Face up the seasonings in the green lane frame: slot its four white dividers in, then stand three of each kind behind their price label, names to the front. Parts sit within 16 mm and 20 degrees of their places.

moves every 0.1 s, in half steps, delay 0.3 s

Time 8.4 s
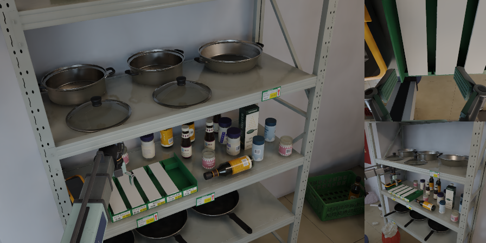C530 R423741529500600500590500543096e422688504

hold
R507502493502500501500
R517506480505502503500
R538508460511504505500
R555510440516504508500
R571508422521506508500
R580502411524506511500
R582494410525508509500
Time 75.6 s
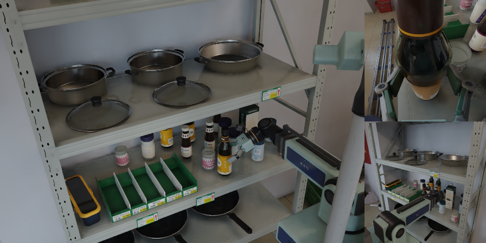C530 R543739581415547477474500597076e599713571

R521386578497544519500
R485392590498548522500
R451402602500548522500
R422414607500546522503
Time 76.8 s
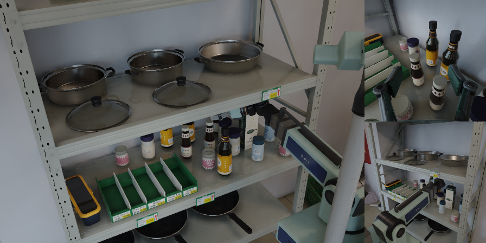C530 R521704616411526537539500592082e586693574

R412496467502546501500
R422500459502540501500
R433502457500536500500
R438504453500534500500
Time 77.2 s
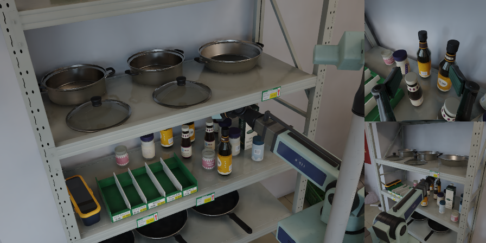C530 R506703614424526559561500579082e567692563

R443506452498534499500
R445506448498536499503
R448508443497542498500
R453510437497548498500
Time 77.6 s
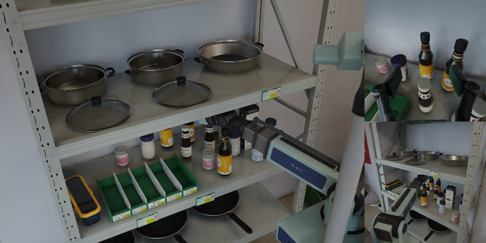C530 R496704607436527572574500567082e553692551

R467510433497550498500
R485510434497548498500
R509508437496544500500
R534510436496544500500
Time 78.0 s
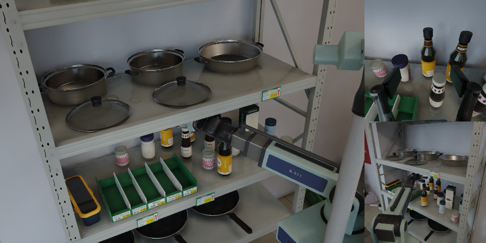C530 R490706599452530583586500551085e538693539

R566514433496546500500
R592520431494550498500
R604524434492552497500
R601528439489552498500
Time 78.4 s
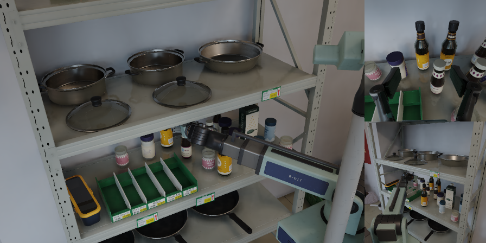C530 R493707589472532591596500529085e531693527

R591534447488554500500
R581538455488554500500
R573542461490554501500
R566544464490554501500
